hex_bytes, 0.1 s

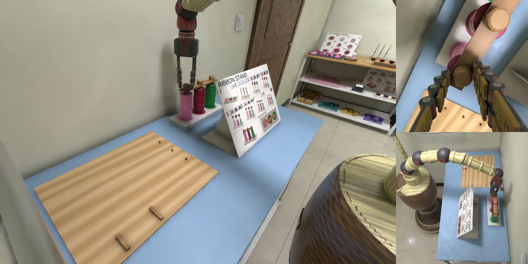R -38 286 810, 0 100 0, 99 -1 -15, 38. Base. Camera 1262, 3 55 83, 100 -5 0

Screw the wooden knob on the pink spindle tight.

8057F67FC7FB803598D7C800800800
